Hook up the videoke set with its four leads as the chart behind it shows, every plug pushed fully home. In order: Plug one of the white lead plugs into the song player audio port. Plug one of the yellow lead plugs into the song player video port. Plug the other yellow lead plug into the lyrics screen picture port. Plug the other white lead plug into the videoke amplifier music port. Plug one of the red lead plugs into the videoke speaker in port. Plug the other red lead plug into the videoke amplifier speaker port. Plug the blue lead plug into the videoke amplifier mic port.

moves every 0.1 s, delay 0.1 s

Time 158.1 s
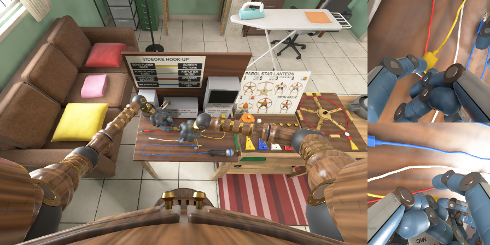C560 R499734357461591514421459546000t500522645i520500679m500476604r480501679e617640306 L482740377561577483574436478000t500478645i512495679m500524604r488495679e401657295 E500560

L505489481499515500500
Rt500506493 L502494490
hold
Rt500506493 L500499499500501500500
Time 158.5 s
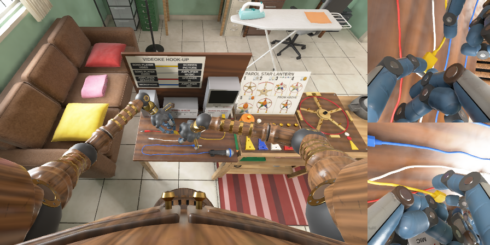C560 R499734357461591514421459546000t500522646i520500679m500475603r480501679e617640306 L484736369557577471568436464000t500479645i512495679m500524604r488495679e400655298 E500560

hold
Rt500507490
hold
R501500499t500506490 L501500499
Rt500506491
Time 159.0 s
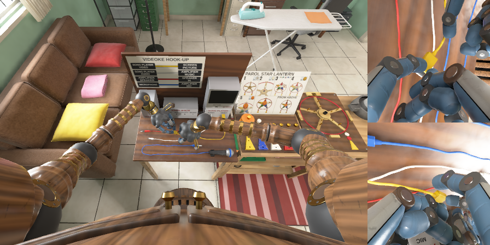C560 R499734357461591514421459546000t500522645i520500679m500476604r480501679e617640306 L484736369556577470568436463000t500478645i512495679m500524604r488495679e400655298 E500560

R501499499t500506492
hold
Rt500506493
R499501500t500506494
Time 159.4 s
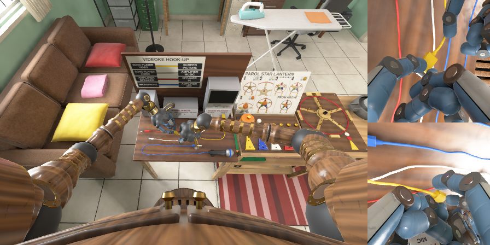C560 R499734357461591514421459546000t500522646i520500679m500475603r480501679e618640306 L484736369556577470568436463000t500479645i512495679m500524605r488495679e401655298 E500560

R496505506
R492508513501501499500
R491509514
R491508511t500507490 L500499499500500499500
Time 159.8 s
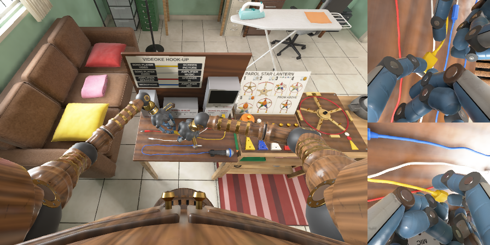C560 R497737361462591514421460546000t500522647i520500679m500476604r480501679e614641308 L484736369556577470568436463000t500478645i512495679m500524604r488495679e400655299 E500560

R491505507t500506490
R492503503t500506490 L500499498
R496502501
Rt500506492
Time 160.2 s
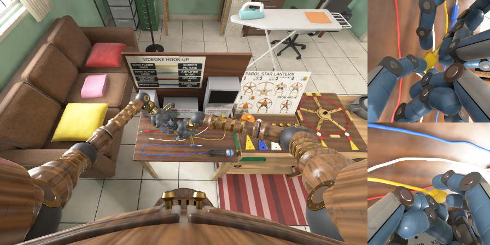C560 R493740364462591515421460546000t500522645i520500679m500476603r480501679e609643310 L484736369557576470567436463000t500479645i512495679m500524604r488495679e401655298 E500560

Rt500506493
hold
Rt500506493i492500499r508499499
Rt500506493
Rt500506493i492500499r508500499
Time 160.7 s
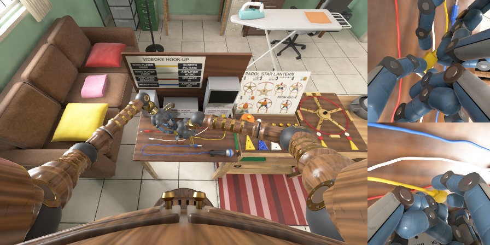C560 R493740364462591515421460546000t500522646i515500679m500476604r485500679e609643310 L484736369557576470567436463000t500478645i512495679m500524604r488495679e401655298 E500560

Rt500506491i494500500r506500500
R500499499t500506490i492500499r503500501
Ri492500498
R500499499t500506492i491500497r504500499
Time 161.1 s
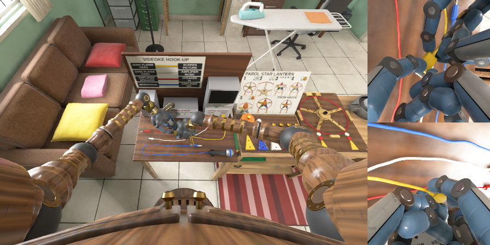C560 R493740364462591515421460546000t500522644i510500680m500476604r488500680e609643310 L484736369557577470567436463000t500479645i512494679m500524604r489495679e401655298 E500560

Ri491500496r506501497
Rt500506493i491500495r508501496 Lt500493491i488510494r511509493
Rt500506493i493501495r510502494 Li484513491r515513490
Ri498502497r511502493 Li484513490r518513489
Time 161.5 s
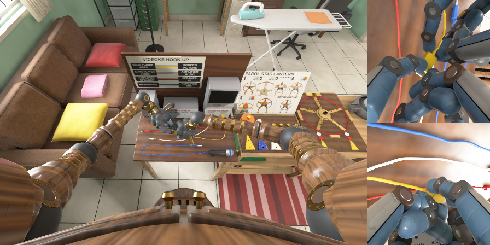C560 R493740364462591515421460546000t500522646i509499680m500476604r488499680e609643310 L484736369557577470567436463000t500478645i512498679m500524604r489498679e401655298 E500560

Rt500506490i500504498r512504493 Lt500494492i482510489r517510489
Lt500494493i482504489r517504489
Li482497489r517496489
hold
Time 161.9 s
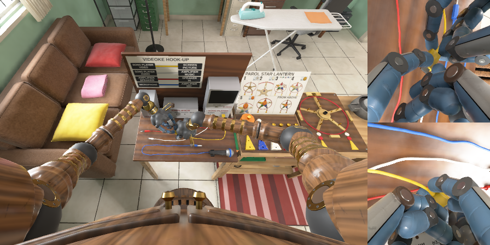C560 R494740364462591515421460546000t500522644i513500680m500476603r492499678e609643310 L484735369557577470567436463000t500479646i512507679m500525604r489507679e400655298 E500560

Lt500493493i504502500r492502501
Lt500493491i506507500r492507501
Lt500493490i508510500r492511500
Li505502501r494503501
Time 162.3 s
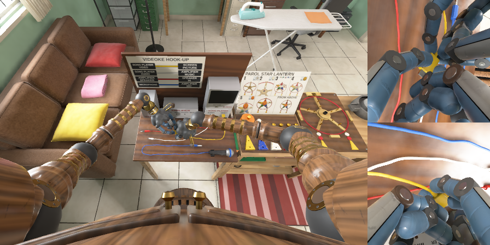C560 R493740364462591515421460546000t500522644i514502680m500475603r493502677e609643310 L484736369557576470567436463000t500478645i517511679m500524604r482511679e401655298 E500560

Rt500506494i495497499r496497502 Lt500494491i501493500r499494500
Rt500506492i491495498r494495503 Lt500494492i499490500m500501507r501489500
Ri491493497r491493503 Lt500494493i499491500r502490500
Ri489495495r494495502 Li499495500
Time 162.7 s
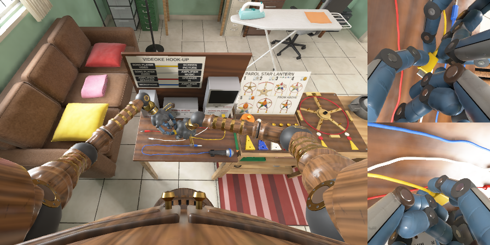C560 R493740364462591515421460546000t500522644i510499680m500476604r488499680e609643310 L484736369557576470567436463000t500478645i518504679m500525604r481504679e401655298 E500560

Rt500506492i492498495r499498500 Lt500494494
Ri496503497r505504498 Lt500493493r501499500
Rt500506493i503508500r512508496 Lt500493490
Rt500506494i510512504r512512496
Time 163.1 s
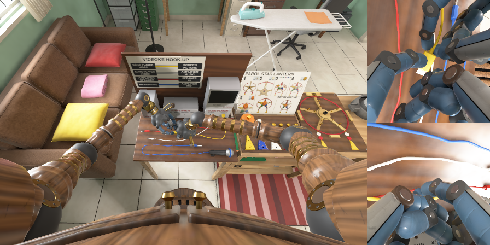C560 R493740364462591515421460546000t500522645i503499676m500475603r488499680e609643310 L484736369557576470567436463000t500478646i517501679m500524604r483501679e401655298 E500560

Rt500506494i510506504r507505497
Rt500506494i505499502r500499499
Ri500495501r497495501 Lt500494492
Rt500507490i498495500r496496501 Lt500494493
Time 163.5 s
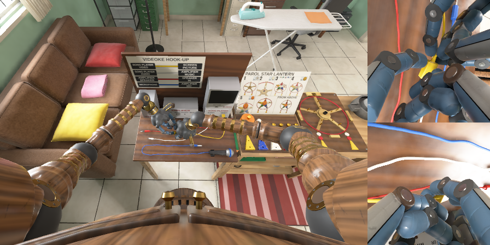C560 R493740364462591515421460546000t500522646i512503679m500476604r494503677e609643310 L484736369557576470567436463000t500478645i517501679m500524604r483501679e401655298 E500560

Lt500494493
Rt500506490 Lt500494494
Lt500494493
Rt500506492 Lt500493490
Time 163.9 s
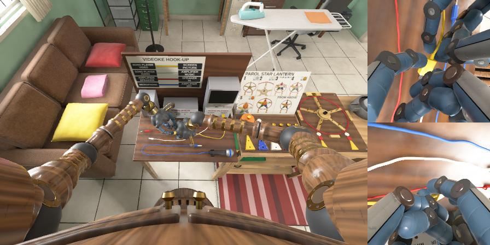C560 R493740364462591515421460546000t500522645i510500679m500476603r490500678e609643310 L484736369557576470567436463000t500479647i517501679m500524605r483501679e401655298 E500560

Rt500506493
R500501499t500506494 L497501498500497500500
R500506499t500506494 L491504498500492500500
R500510499 L486506497500488500500t500494492
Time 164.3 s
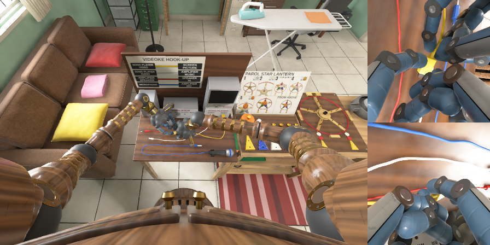C560 R493741364462591515421460546000t500522646i510500679m500476604r490500678e608643310 L482737369559576473569436467000t500478645i517501679m500524604r483501679e400657295 E500560

R500511499t500506490e496502502 L485507497500487500500
R501511499e496502502 L486507497500486500500t500494493
R501511499t500506490e495502500 L486508497500486501500t500494494
R501509498e495502500 L489506497500489501500t500494493
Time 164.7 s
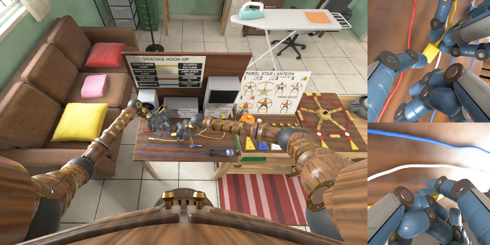C560 R493745364462591515421460546000t500522644i510500679m500476603r490500678e608644310 L477739369563576485574435481000t500478646i517501679m500524604r483500679e399661285 E500560

R500504498t500506493 L495502498500495500500t500493490
L500500499
Rt500506494
Rt500506494 Lt500494491
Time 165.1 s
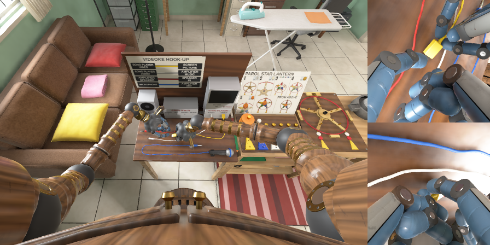C560 R493748364462591515421460546000t500522646i510500679m500475603r490500678e606645310 L474741369563576489575436486000t500478645i517501679m500524604r483500679e399664279 E500560

Rt500506493 Lt500494492
Rt500506490i506500501r495500501
Ri508500501r492500501 Lt500494493
Ri508500501r492500501 Lt500494494
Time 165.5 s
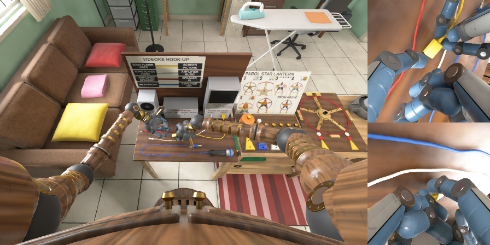C560 R493748364462591515421460546000t500522645i512500679m500476604r488500679e607645310 L474741369563577489575436486000t500478646i517501679m500525604r483500679e399664279 E500560

Rt500506492i507500500r493500500 Lt500494493
Ri504500499 Lt500493490
Rt500506493
Rt500506494
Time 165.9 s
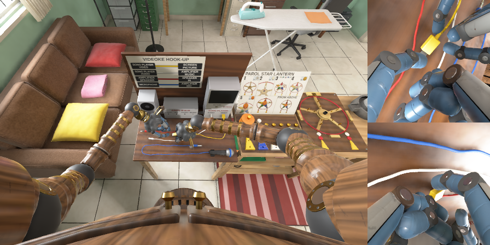C560 R493748364462591515421460546000t500522645i519500679m500475603r480500679e607645310 L474741369563577489575436486000t500478645i517501679m500524604r483500679e399664279 E500560

Rt500506494
Lt500494492
Rt500506490r501500500 Lt500494493
Lt500494493
Rt500506490 Lt500494494
Lt500494493
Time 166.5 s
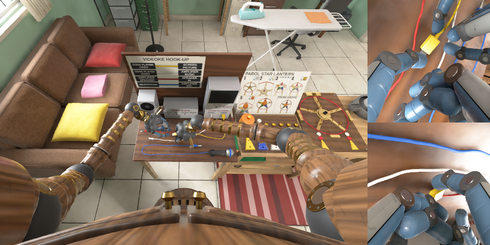C560 R493748364462591515421460546000t500522644i520500679m500476604r480500679e607645310 L474741369563577489575436486000t500478646i517501679m500524604r483500679e399664279 E500560

Rt500506492 Lt500493490
R506487496t500506493
R514471492
R522465488t500506493 Lt500494491
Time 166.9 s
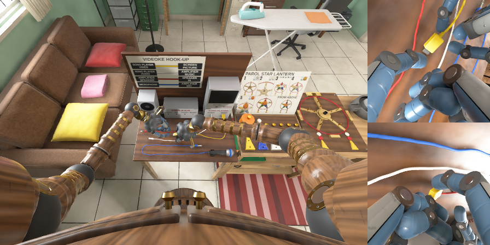C560 R496742362462591515421460546000t500522645i520500679m500475603r480500679e612643308 L475741369563576489575436486000t500478645i517501679m500524604r483500679e399664279 E500560

R528468484499499501500t500506494 Lt500494492m500501507
R522479486
R510491494 Lt500494494
Rt500506490
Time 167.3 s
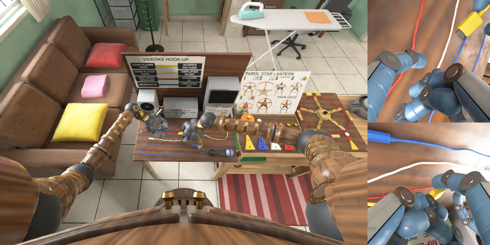C560 R504732358461591515421459546000t500522647i520500679m500476604r480500679e621638305 L474741369563577489575436486000t500478646i517501679m500524604r483500679e398664279 E500560

hold
Lt500493490
R500499498t500506492
hold
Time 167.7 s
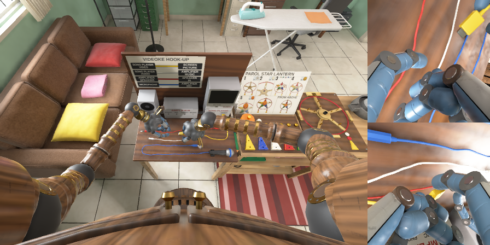C560 R505732358461591514421459546000t500522645i520500679m500476603r480500679e622638305 L474741369563577489575436486000t500478646i517501679m500524604r483500679e399664279 E500560

R500499498t500506493 Lt500494491
R500499498t500506493 Lt500494492
Rt500506494
Lt500494494
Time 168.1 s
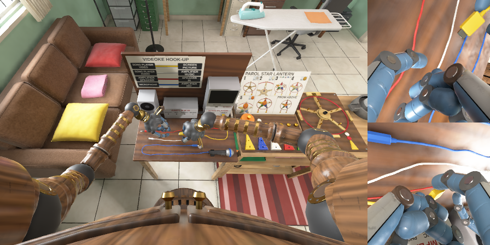C560 R504732358461591514421459546000t500522646i520500679m500475603r480500679e622638305 L474741369563577489575436486000t500478646i517501679m500524603r483500679e399664279 E500560

hold
Rt500506490
R499502500501499499500 Lt500493490
R494510501503498498500 Lt500494490
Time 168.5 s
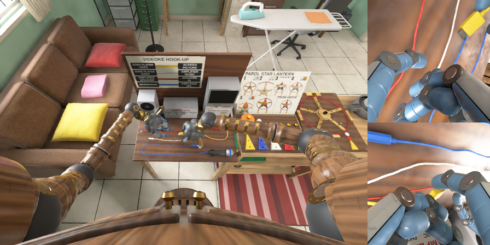C560 R504733358462591514421460545000t500522645i520500679m500476604r480500679e621638305 L474741369563577489575436486000t500478646i517501679m500524604r483500679e399664279 E500560

R489517503505498497500 Lt500494490
R488520504507498497500e482510504
R488519504507497497500t500506493 Lt500494492
R489520504507497497500 Lt500494493
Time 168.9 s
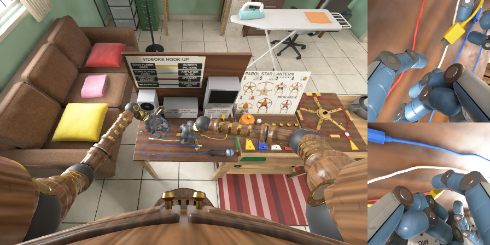C560 R499741360465591520417460539000t500522645i520500679m500475603r480500679e614642307 L474741369563577489575436486000t500478645i517501679m500524603r483500679e399664279 E500560

R490518503508497497500t500506494 Lt500494494
R493511501511496495500 Lt500494494
R496505500515495494500
R498501498516495494500t500506490 Lt500493490
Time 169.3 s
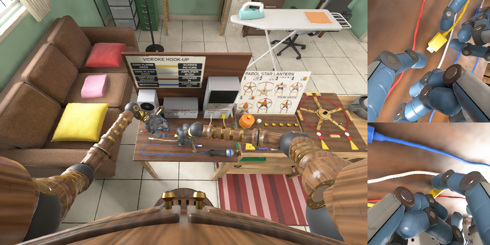C560 R496747362470590533412461527000t500522646i520500679m500476604r480500679e609647305 L474741369563577489575436486000t500478647i517501679m500524604r483500679e399664279 E500560

R500498498516495494500
R501498498516495495500
R501499500516495495500t500506492 Lt500494491
R502498502516496495500 Lt500494492
